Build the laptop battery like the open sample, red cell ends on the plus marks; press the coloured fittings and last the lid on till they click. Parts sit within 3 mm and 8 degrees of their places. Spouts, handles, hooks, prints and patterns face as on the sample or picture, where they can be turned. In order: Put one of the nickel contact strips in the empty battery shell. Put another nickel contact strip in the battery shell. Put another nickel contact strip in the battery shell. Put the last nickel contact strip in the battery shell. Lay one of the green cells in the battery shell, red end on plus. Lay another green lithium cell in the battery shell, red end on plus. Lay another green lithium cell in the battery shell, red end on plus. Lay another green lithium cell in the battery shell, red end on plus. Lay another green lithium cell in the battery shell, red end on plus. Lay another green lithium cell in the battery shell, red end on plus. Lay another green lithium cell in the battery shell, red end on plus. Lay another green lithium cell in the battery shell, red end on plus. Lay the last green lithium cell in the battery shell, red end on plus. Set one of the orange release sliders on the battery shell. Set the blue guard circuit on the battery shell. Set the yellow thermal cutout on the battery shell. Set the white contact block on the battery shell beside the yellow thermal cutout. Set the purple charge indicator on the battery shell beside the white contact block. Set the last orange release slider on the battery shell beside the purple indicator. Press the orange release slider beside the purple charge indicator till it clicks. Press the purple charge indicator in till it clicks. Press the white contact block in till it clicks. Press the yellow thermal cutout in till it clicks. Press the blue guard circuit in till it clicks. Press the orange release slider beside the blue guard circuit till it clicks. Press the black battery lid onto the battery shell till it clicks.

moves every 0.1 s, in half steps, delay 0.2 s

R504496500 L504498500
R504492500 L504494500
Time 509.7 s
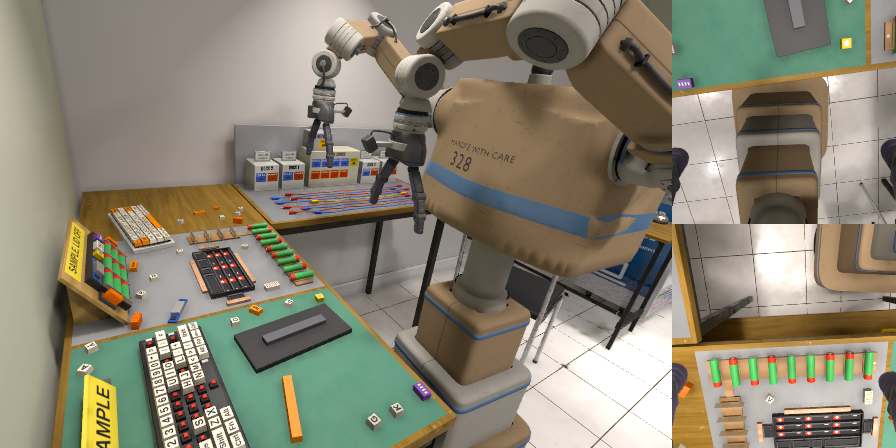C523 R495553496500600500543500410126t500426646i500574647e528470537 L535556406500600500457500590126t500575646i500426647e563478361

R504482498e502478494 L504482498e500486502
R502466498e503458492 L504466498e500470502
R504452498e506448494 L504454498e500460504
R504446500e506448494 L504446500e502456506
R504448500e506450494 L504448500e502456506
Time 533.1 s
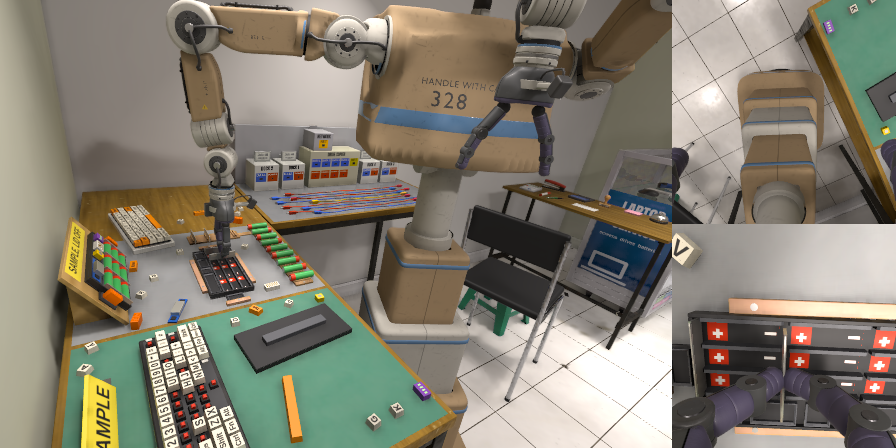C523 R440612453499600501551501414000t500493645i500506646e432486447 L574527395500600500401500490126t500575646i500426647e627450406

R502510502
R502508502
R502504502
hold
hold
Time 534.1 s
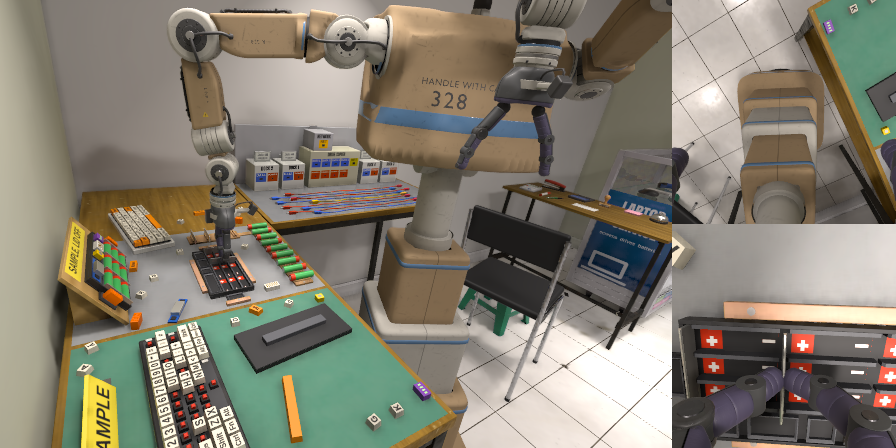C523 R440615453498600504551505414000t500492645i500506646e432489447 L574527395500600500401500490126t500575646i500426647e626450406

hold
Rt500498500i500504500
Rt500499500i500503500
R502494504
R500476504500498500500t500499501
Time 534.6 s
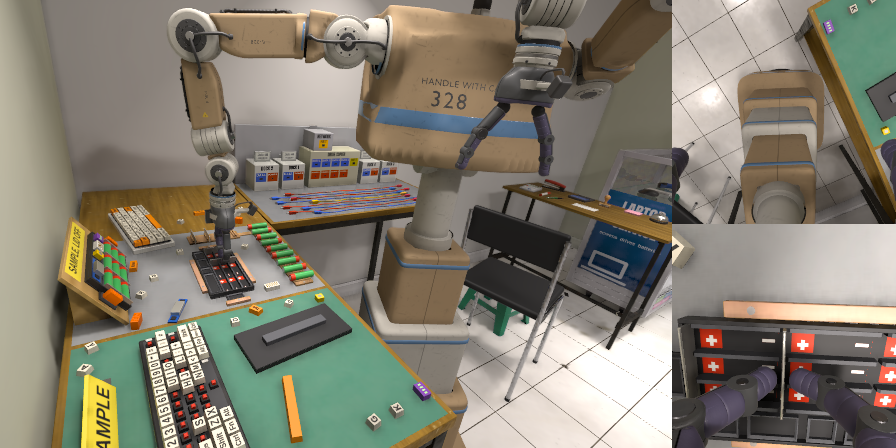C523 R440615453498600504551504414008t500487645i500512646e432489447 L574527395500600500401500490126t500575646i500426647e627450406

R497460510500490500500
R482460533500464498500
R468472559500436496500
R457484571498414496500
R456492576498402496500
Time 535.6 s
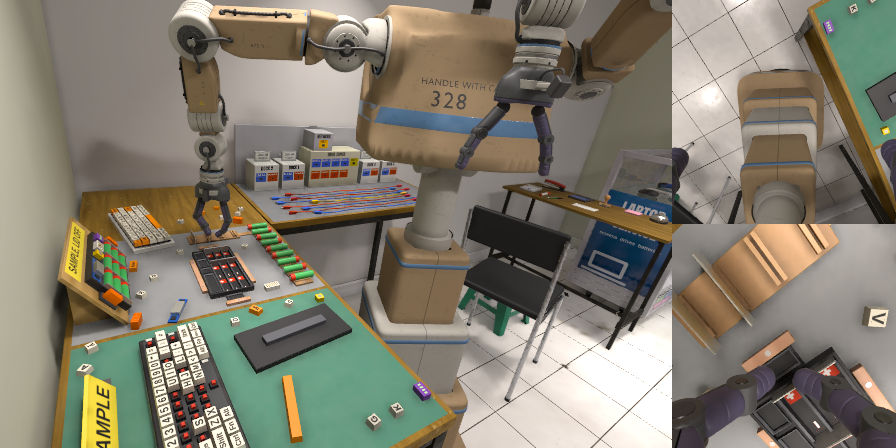C523 R426608475499600502600501495011t500486646i500514646e432488449 L574527395500600500401500490126t500575646i500426647e627450406

R473514546498452500500
R488508525498476500500
hold
R500498502500500502500
R502498500
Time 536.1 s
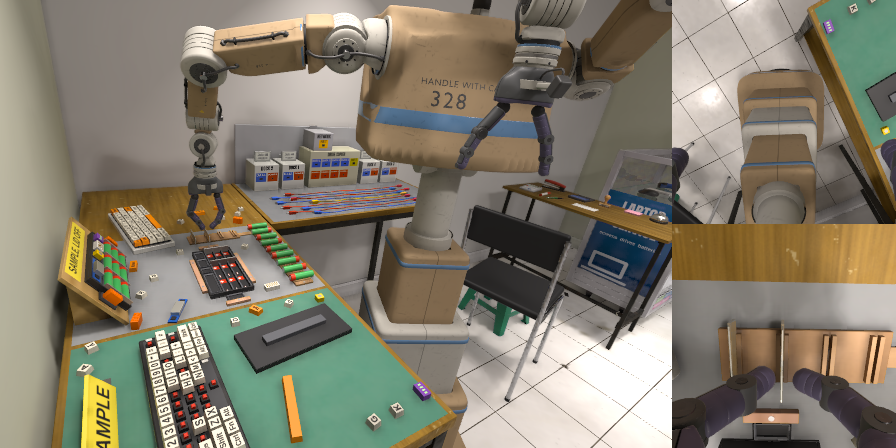C523 R418610488501600500586500551011t500486646i500514646e433499456 L574527395500600500401500490126t500575646i500426647e627450406

hold
R502498502
R500506502500498500500
R498516502
R500518502
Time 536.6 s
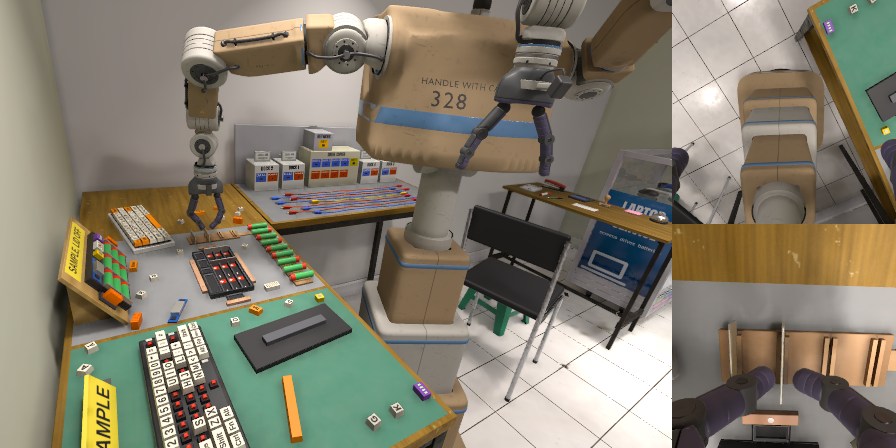C523 R418610489500600500586500551011t500486646i500514646e433499456 L574527395500600500401500490126t500575646i500426647e627450406

R502516502
R502508502
hold
hold
Rt500506500i500496501
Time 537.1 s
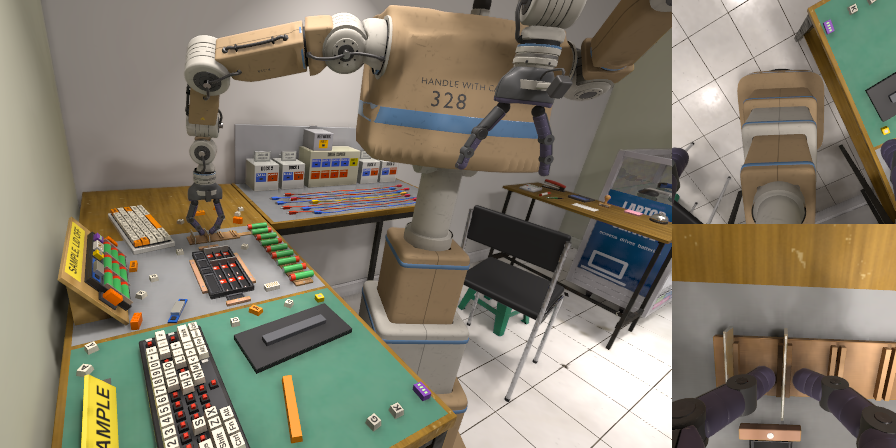C523 R417615489500600500586500552011t500486646i500514646e434502457 L574527395500600500401500490126t500575646i500426647e627450406

hold
Rt500506500i500495500
Rt500505500i500494500
Rt500502500i500496500
R502494502t500504498i500494497
R502488502t500507496i500488494
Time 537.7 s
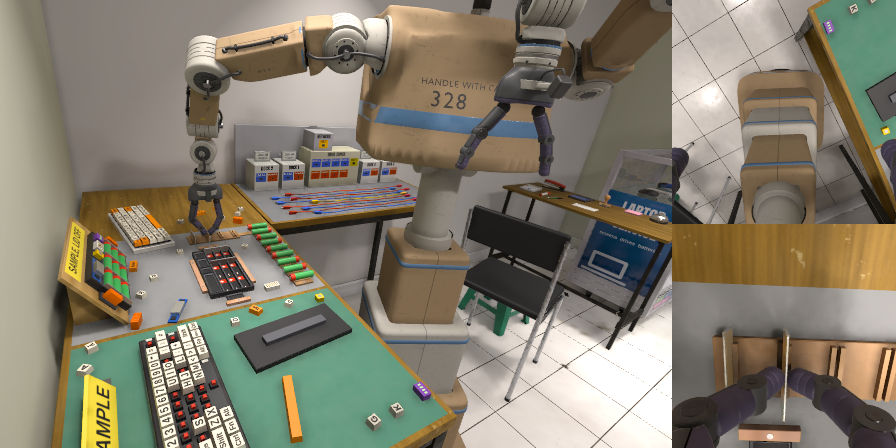C523 R417615489500600500586500552000t500493647i500509647e434502457 L574527395500600500401500490126t500575646i500426647e627450406

R504474498t500510494i500485492
R509464491500506500500t500509495i500486493
R523468464500526502500t500510496i500486493
R541478435500548500500
R554488418498568500500
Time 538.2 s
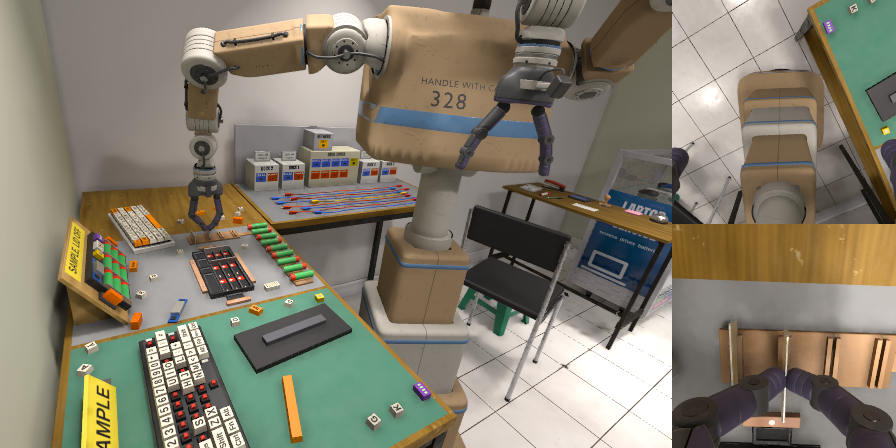C523 R418610488500600500586500550000t500494645i500507646e433498455 L574527395500600500401500490126t500575646i500426647e627450406

R556494416498580498500
R558496413500586498500
R556498416500586498500
R556498414500588500500
R558498413500588500500
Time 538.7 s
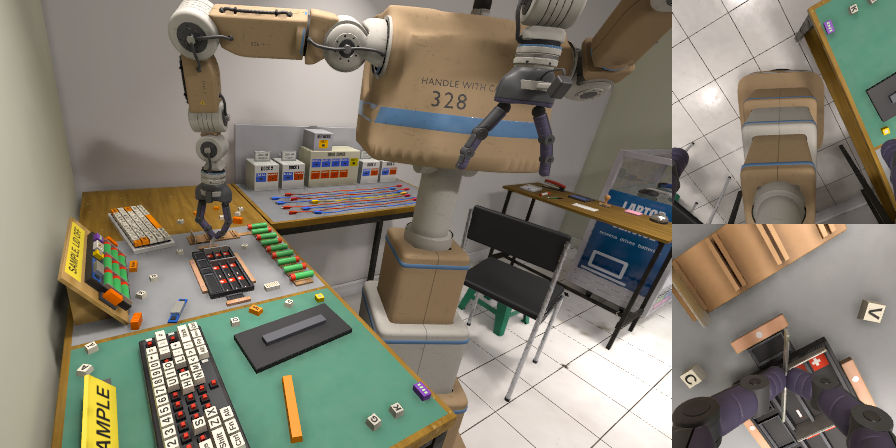C523 R431608467499600500600501491000t500494646i500508646e432485448 L574527395500600500401500490126t500575646i500426647e627450406

R556498416498586500500
R552502420498580498500
R542512441500558498500
R525520464500536500500
R513514483500518500500
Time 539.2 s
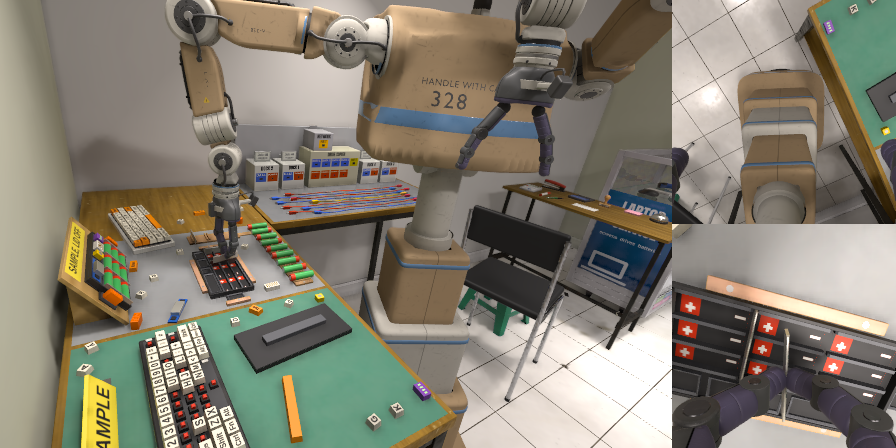C523 R445608444499600500564500423000t500494646i500508646e432483446 L574527395500600500401500490126t500575646i500426647e626450406

hold
hold
hold
R500504504500498502500
R500510506502498502500
R500512506502498502500
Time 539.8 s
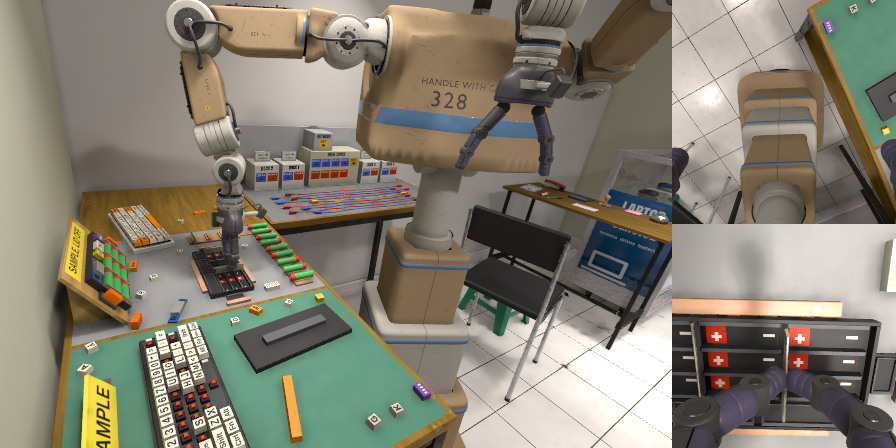C523 R448611438500600500550500413000t500494646i500508646e432487445 L574527395500600500401500490126t500575646i500426647e627450406

R500510502
R502510502
R502506502
R500502504
hold
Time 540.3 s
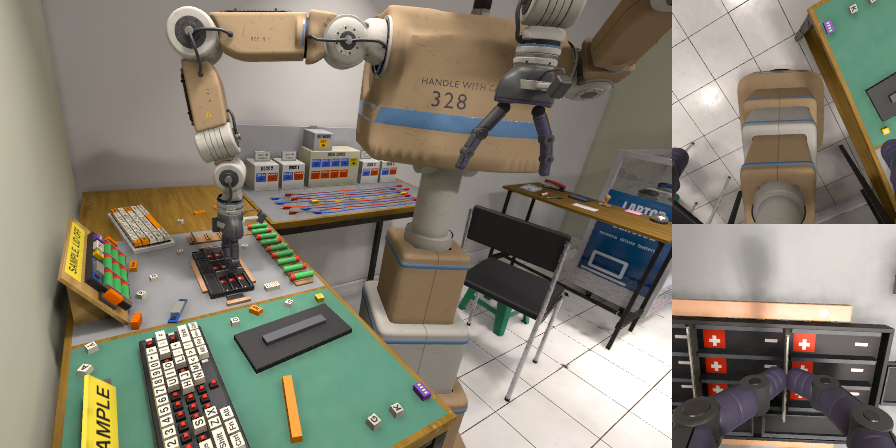C523 R448615439499600501551502414000t500494646i500508646e432491445 L574527395500600500401500490126t500575646i500426647e626450406

hold
hold
Rt500507497i500488495
Rt500503499i500495498
R502496502t500499500i500501500
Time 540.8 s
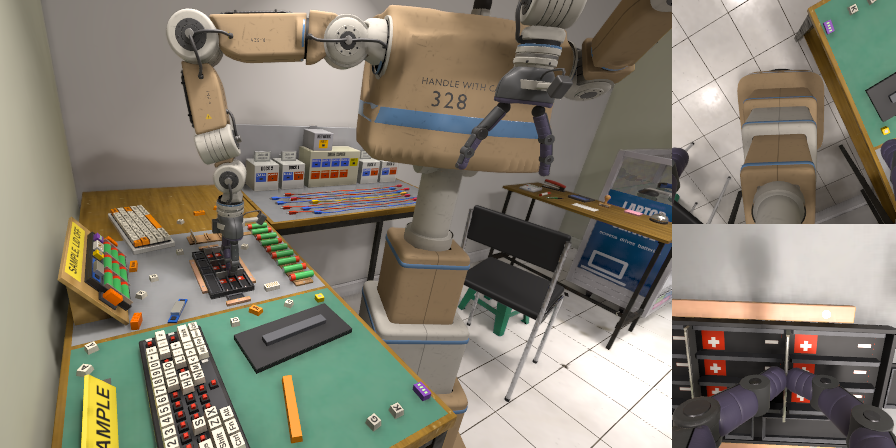C523 R448615439499600501551502414000t500494646i500508646e432491445 L574527395500600500401500490126t500575646i500426647e627450406

Rt500497500i500503500
Rt500495500i500504500
Rt500492500i500506500
Rt500495500i500503500
hold
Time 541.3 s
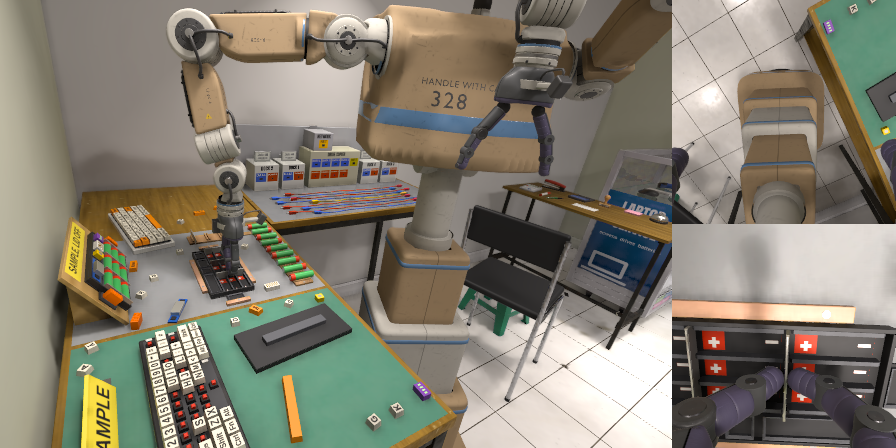C523 R448615439499600501551502414003t500491646i500511647e432491445 L574527395500600500401500490126t500575646i500426647e626450406

R502496502
R502480502500498500500
R498464506500494500500
R476460530500476500500
R454468558500456500500
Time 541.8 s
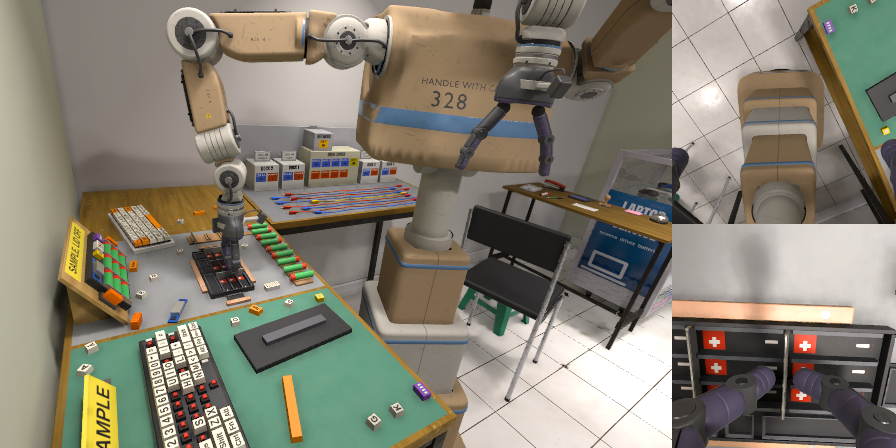C523 R448614439499600501552502414011t500486646i500514647e432490445 L574527395500600500401500490126t500575646i500426647e626450406

R441480571500436498500e499470512
R434490577500422498500
R432496579500414498500
R434496583500414500500
R434496581500414500500
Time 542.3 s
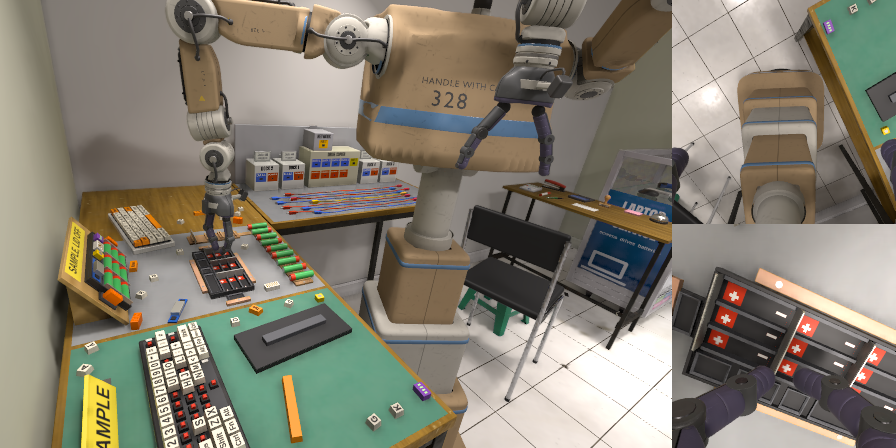C523 R436608453499600501584501445011t500486646i500514647e432481447 L574527395500600500401500490126t500575646i500426647e626449406

R434496581500414500500
R434498579500416500500
R436500577498420500500
R451506562498440500500
R467512543500464502500
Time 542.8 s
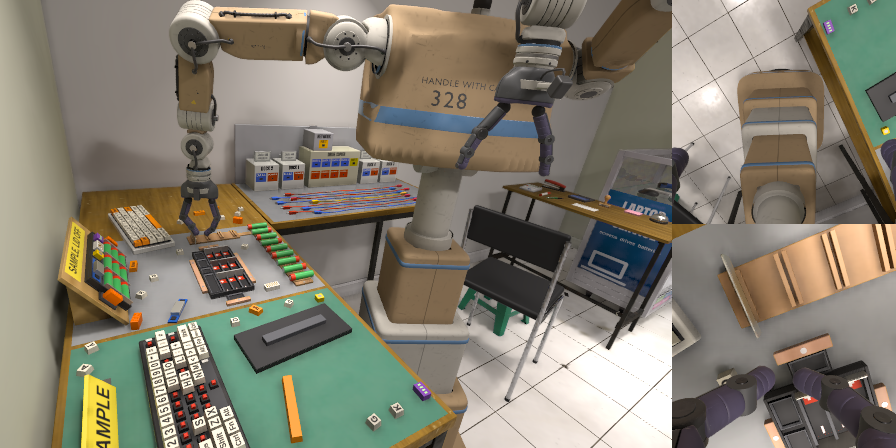C523 R418608474500600501598500521011t500486646i500514647e432489450 L574527395500600500401500490126t500575646i500426647e627450406

R484510523500482502500
R497502508
hold
hold
R500506500
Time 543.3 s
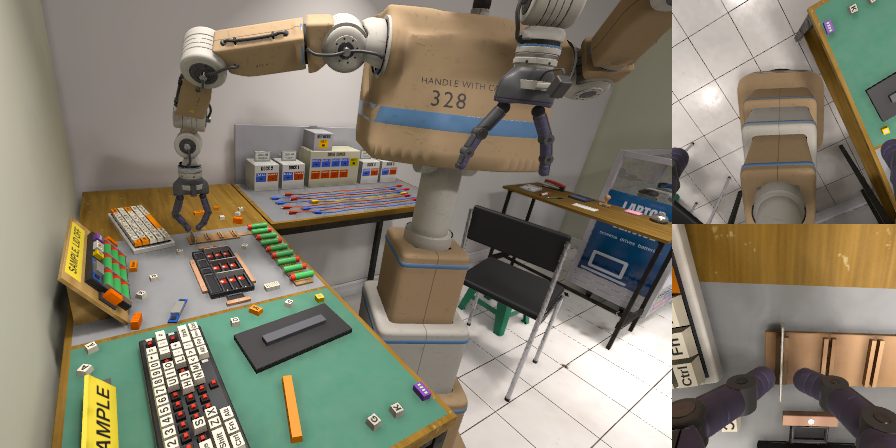C523 R409610484500600500586500551011t500486646i500514647e433499455 L574527395500600500401500490126t500575646i500426647e627450406

R498516500500498500500
R500520500
R502518502
hold
R502502502
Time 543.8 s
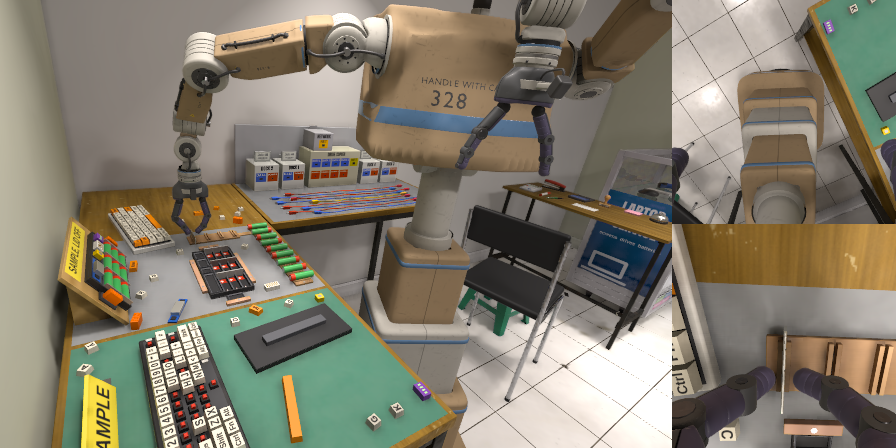C523 R409613484500600500585500552011t500486646i500514647e434502456 L574527395500600500401500490126t500575646i500426647e627450406

hold
hold
Rt500506500i500495500
hold
Rt500506500i500495500
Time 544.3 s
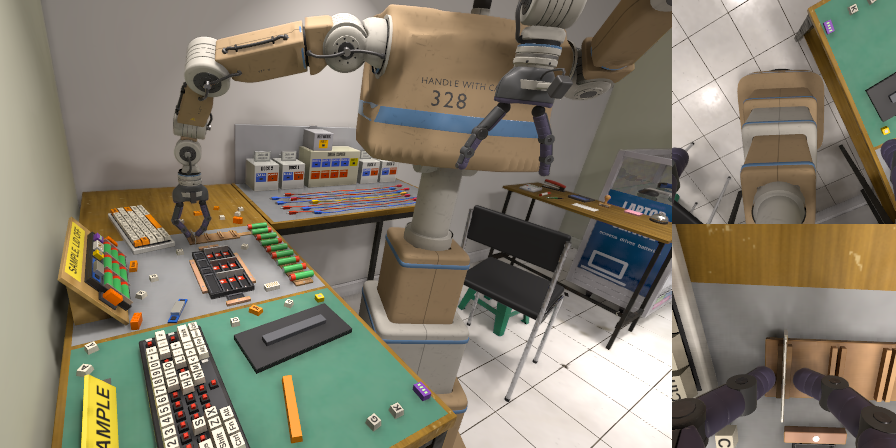C523 R409615484500600500586500552011t500486646i500514647e434503456 L574527395500600500401500490126t500575646i500426647e627450406

Rt500505500i500494500
Rt500502500i500497500
R502492502t500504498i500494497
R504486500t500507496i500489494
R506472498t500510494i500486492
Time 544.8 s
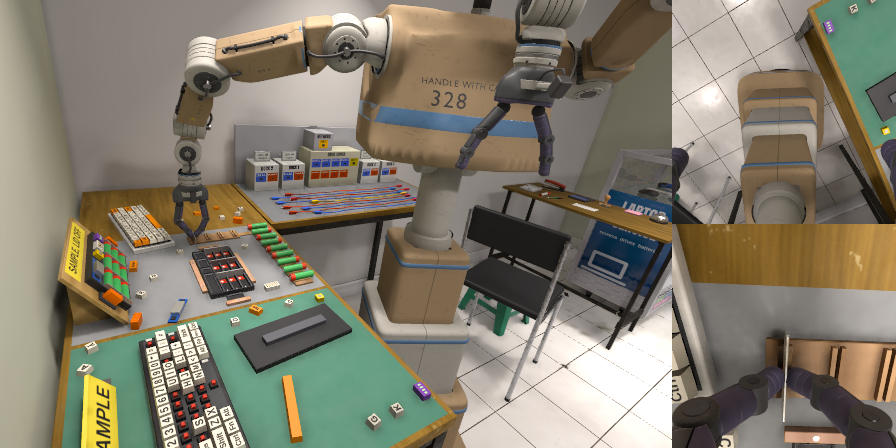C523 R409615483500600500586500552000t500493647i500509648e434503456 L574527395500600500401500490126t500575646i500426647e627450406

R511462489500504500500t500509495
R531468462498520502500t500509496i500486494
R555478434498538500500
R570488420500556498500
R572494418500568498500
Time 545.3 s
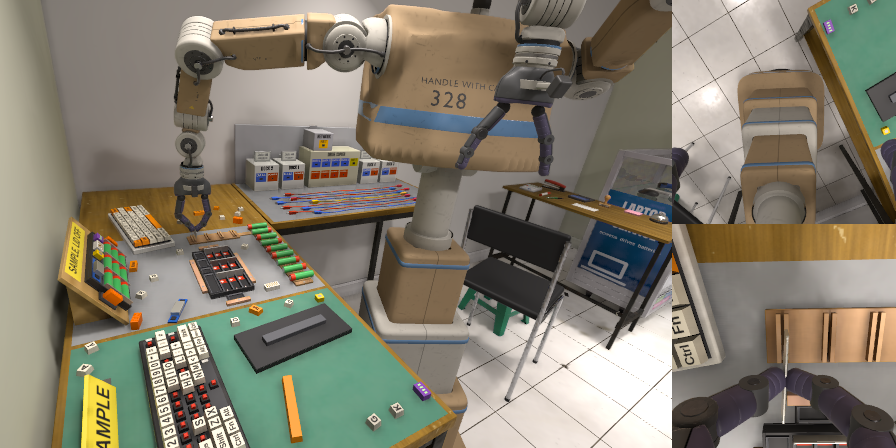C523 R415608475499600499592501539000t500494646i500507646e432490450 L574527395500600500401500490126t500575646i500426647e627450406

R574498414500574498500
R570498416500574498500
R572498416500574498500
R570496418500574500500
R570496416500574500500
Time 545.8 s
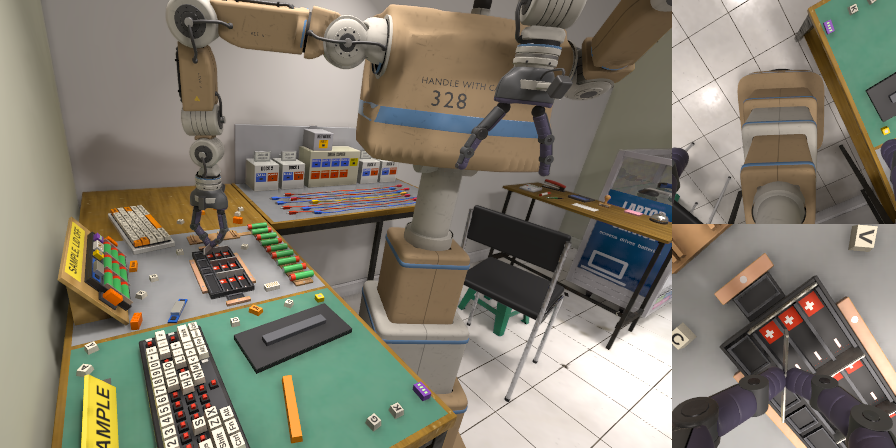C523 R432608455500600500598500480000t500494646i500507646e432482447 L574527395500600500401500490126t500575646i500426647e627450406

R570498416500572500500
R570500418500570498500
R568502421500566498500
R552508440500546500500
R537516459500528500500
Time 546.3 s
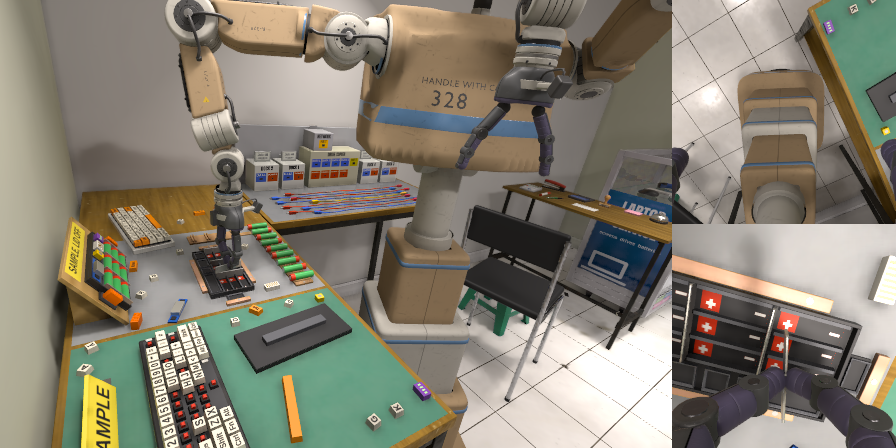C523 R451608432500600500565500424000t500494646i500507646e432485445 L574527395500600500401500490126t500575646i500426647e626450406

R521512480500514500500
hold
hold
hold
hold
R502504504496498498500
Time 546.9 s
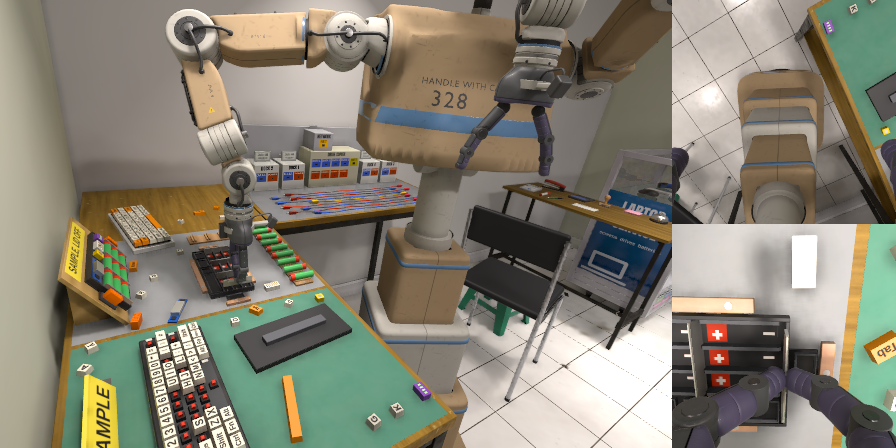C523 R457611424500600500550500413000t500494646i500507646e433493442 L574527395500600500401500490126t500575646i500426647e626449406

R500510506492496497500
R500512506
R500510504
R502508502
R502506502
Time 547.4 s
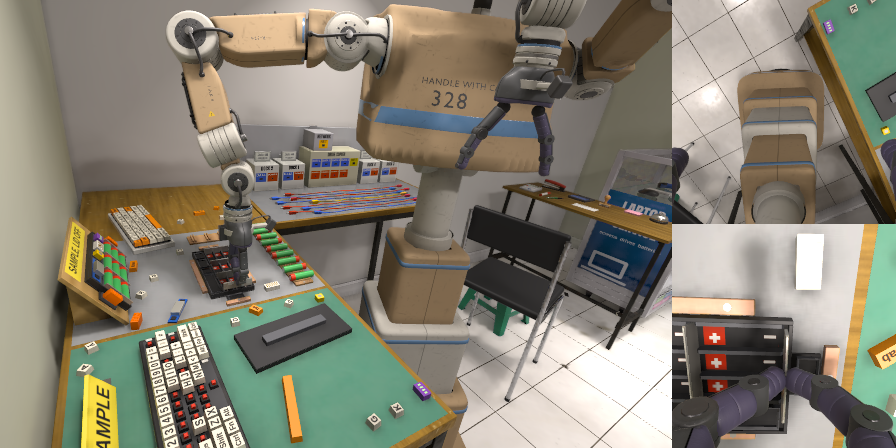C523 R457613424502600496552496414000t500494646i500507646e433493443 L574527395500600500401500490126t500575646i500426647e626450406

hold
hold
hold
Rt500508496i500488494
Rt500503499i500495498
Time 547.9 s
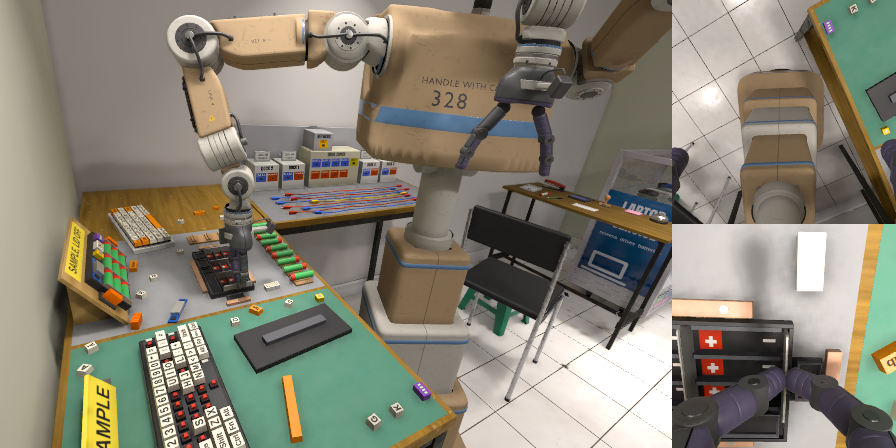C523 R457615424501600496552496414000t500494646i500507646e433495443 L574527395500600500401500490126t500575646i500426647e626450406

Rt500499500i500501500
Rt500497500i500503500
Rt500496500i500504500
Rt500488500i500511500
Rt500490500i500509500
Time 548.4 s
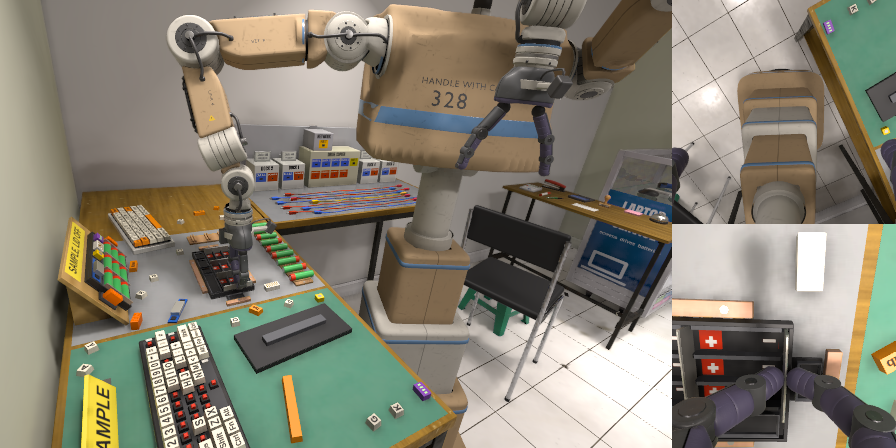C523 R457615424501600496552496414001t500491646i500510647e433495443 L574527395500600500401500490126t500575646i500426647e626450406

Ri500506500
hold
hold
hold
R502482504
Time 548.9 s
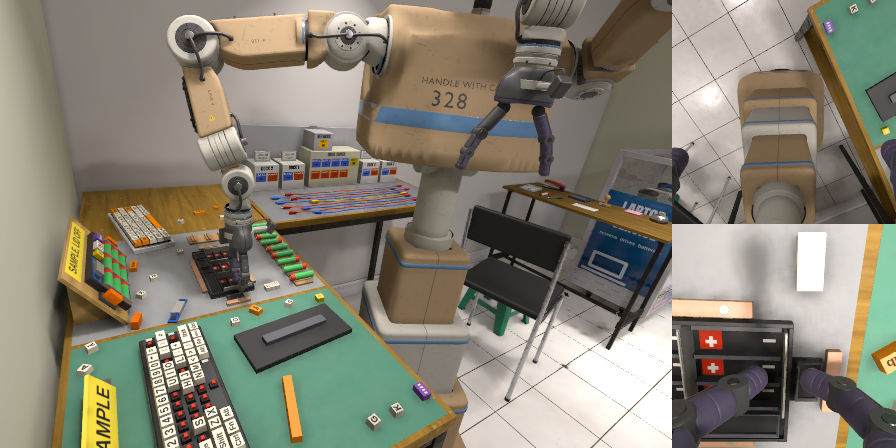C523 R457615424501600496552496414021t500481646i500519647e433495443 L574527395500600500401500490126t500575646i500426647e626450406

R503464508
R503462538
R504472574
R505484594500500500500
R506492602
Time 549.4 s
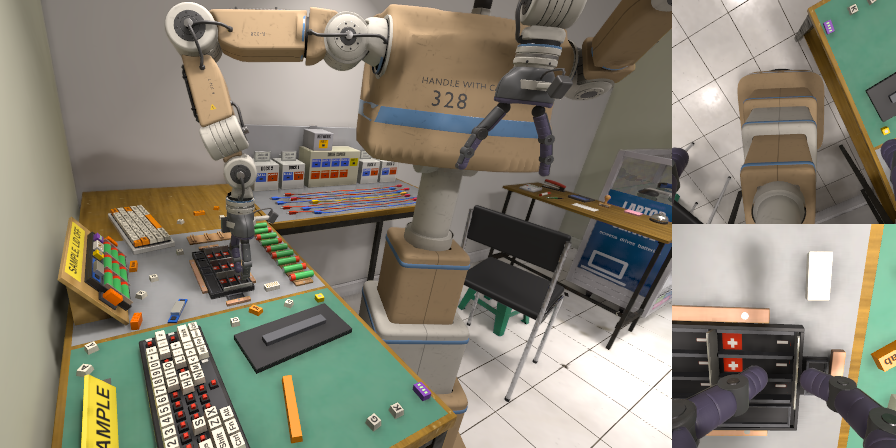C523 R457609430501600497552496414021t500481646i500519647e432490444 L574527395500600500401500490126t500575646i500426647e626449406

R506496606502500500500
R506496606502500502500
R506498604
R506498604500502502500
R506498604
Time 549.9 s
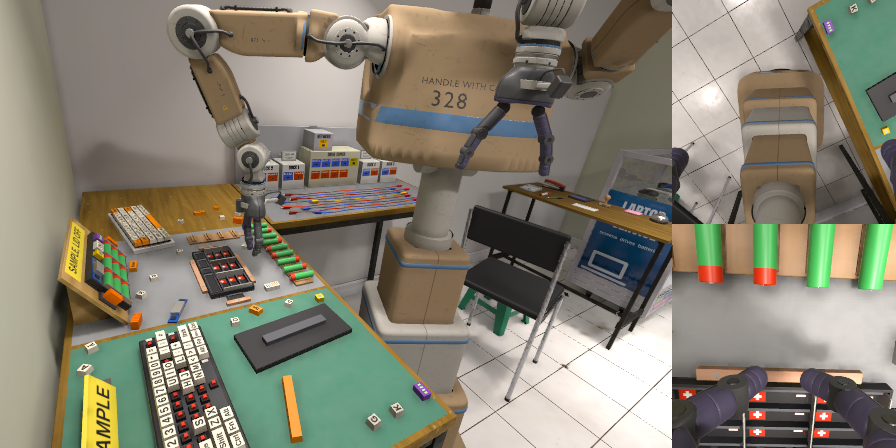C523 R459608457501600498552498414021t500481646i500519647e432487447 L574527395500600500401500490126t500575646i500426647e626450406

R506498604
R506498604502500502500
R506498602e511554533
R506502582e512550531
R507506562e514544529
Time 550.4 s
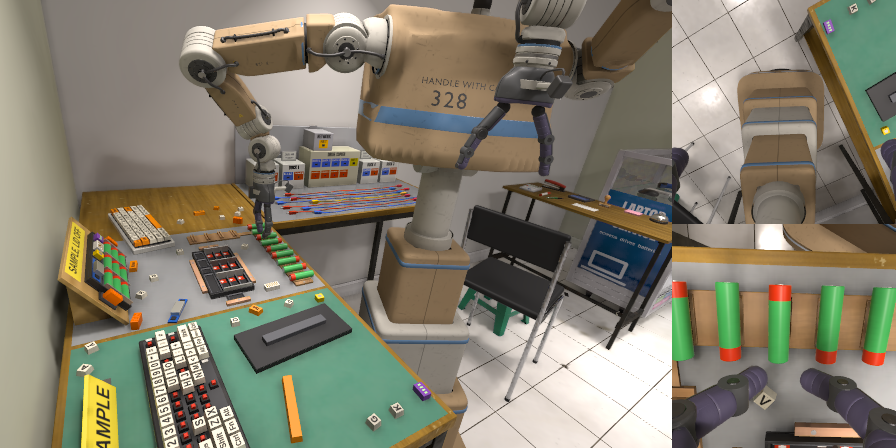C523 R459608484500600500551500414021t500481646i500519647e433498454 L574527395500600500401500490126t500575646i500426647e626450406

R503506538
hold
R502498502
hold
R502498502
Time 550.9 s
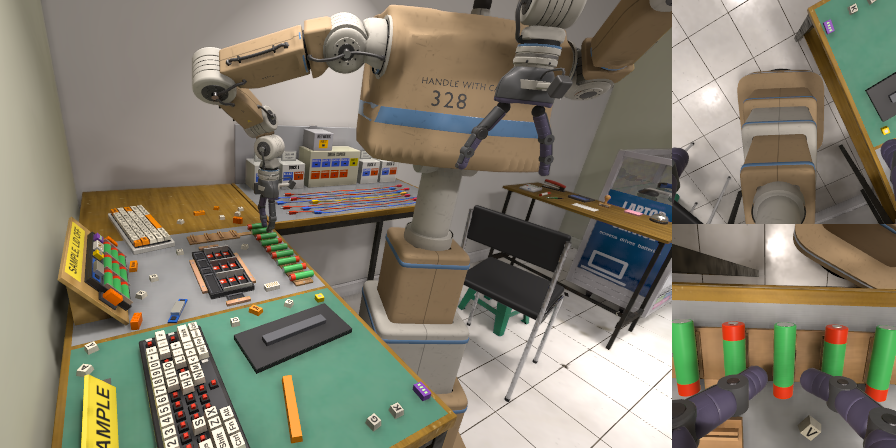C523 R460609495500600500551500414021t500481646i500519647e436507460 L574527395500600500401500490126t500575646i500426647e626450406

R502510502
R502524502
R500530500
R500528502
R502516502
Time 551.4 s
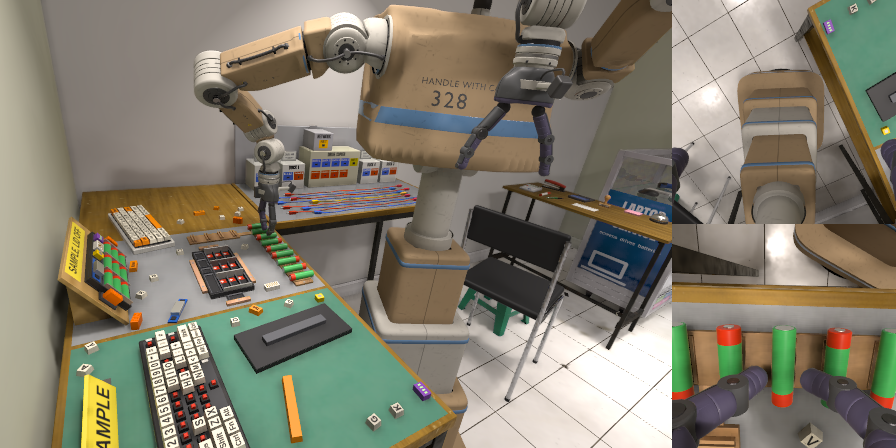C523 R460614495500600500551500414021t500481646i500519647e437510460 L574527395500600500401500490126t500575646i500426647e626450406

R502504502
hold
R502498502
Rt500503500i500496500
Rt500505500i500495500
Ri500495500
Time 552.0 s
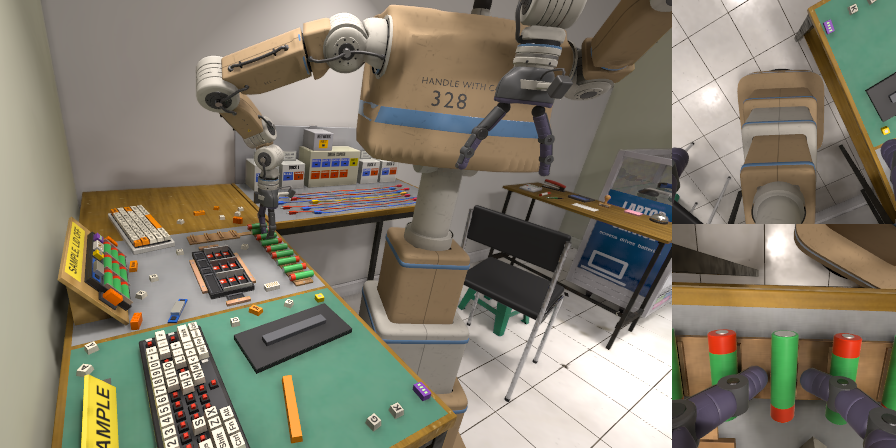C523 R460616495500600500551500414021t500481646i500519647e437511461 L574527395500600500401500490126t500575646i500426647e626450406

Rt500505500i500495500
Rt500504498i500493497
Rt500509496i500485493
Rt500514493i500477489
R502494502i500479490
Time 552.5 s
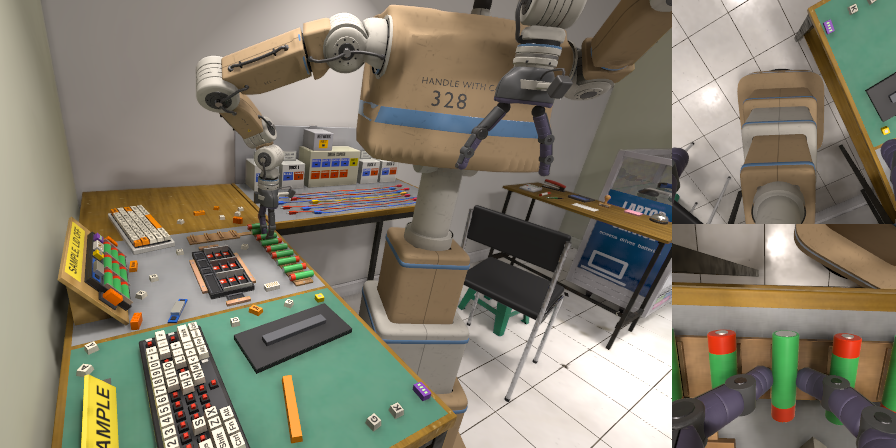C523 R460616495500600500551500414013t500485646i500515647e437511461 L574527395500600500401500490126t500575646i500426647e626450406

R502490502t500515494i500479490
R500476500t500514494
R498460496500506500500
R480460475500530500500
R458470447500560500500
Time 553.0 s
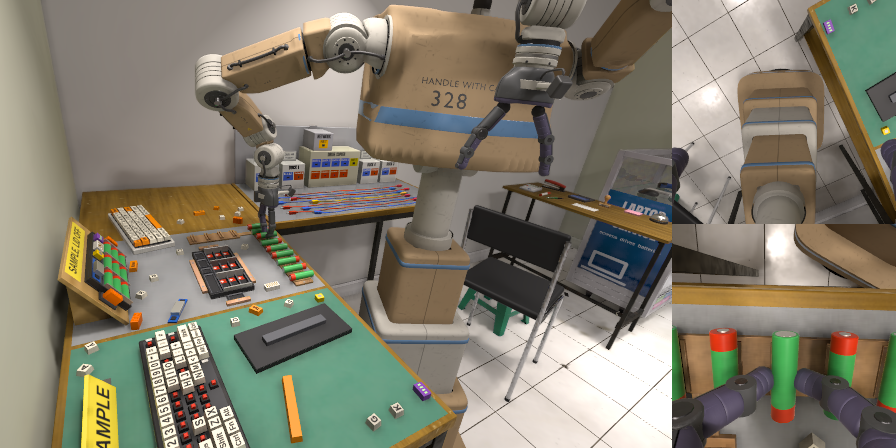C523 R460614495500600500551500414011t500486645i500514646e437510460 L574527395500600500401500490126t500575646i500426647e626450406

R444482428500582500500
R440490422500594500500
R438496422498602500500
R438496424498604500500
R438498422500606500500
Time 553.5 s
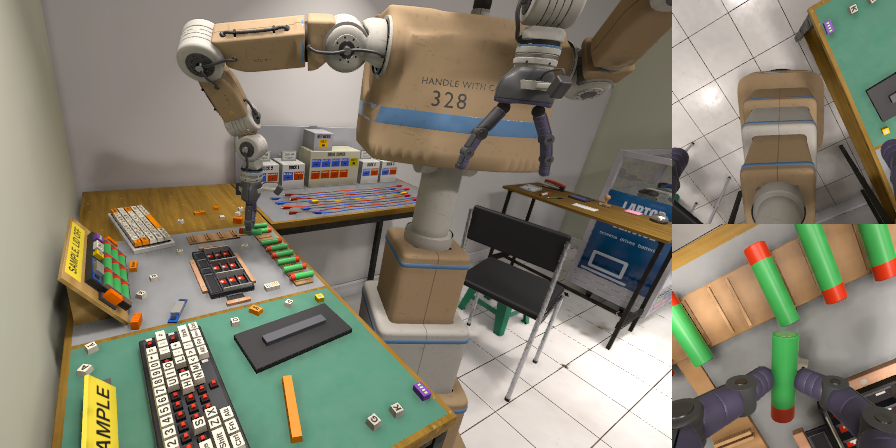C523 R449608481499600500497500400011t500486645i500514646e432494452 L574527395500600500401500490126t500575646i500426647e626450406

R442498424500600500500
R451508438500580502500
R465518457500554502500
R484514479500526500500
R495504492498510500500
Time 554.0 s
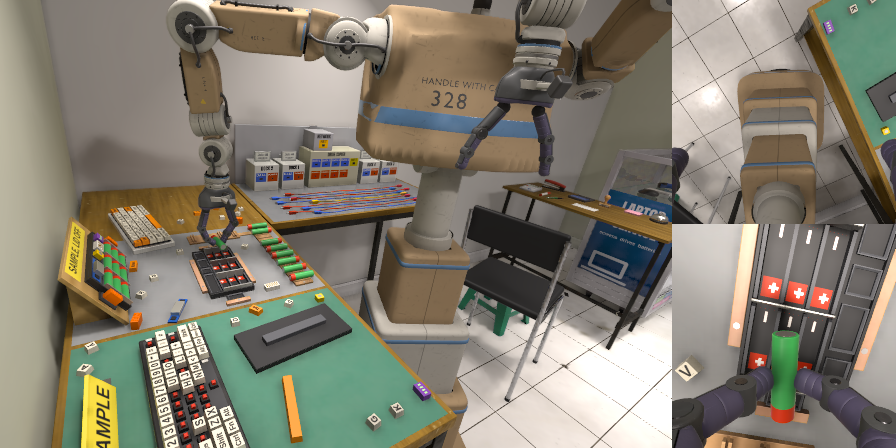C523 R433609461499600501420500439011t500486645i500514646e432484447 L574527395500600500401500490126t500575646i500426647e627450406

hold
hold
hold
hold
R502500504
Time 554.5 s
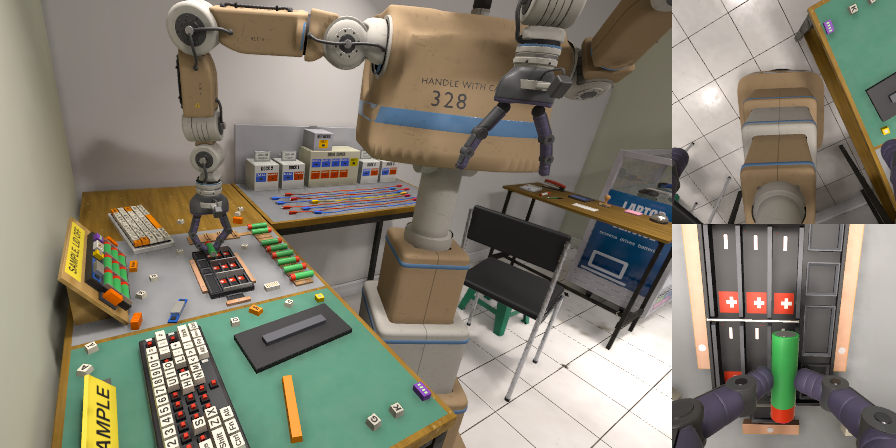C523 R430611457499600500414499450011t500486645i500514646e432485447 L574527395500600500401500490126t500575646i500426647e627450406

R504504504
R504508504
R502510502
R500512502
R500510502
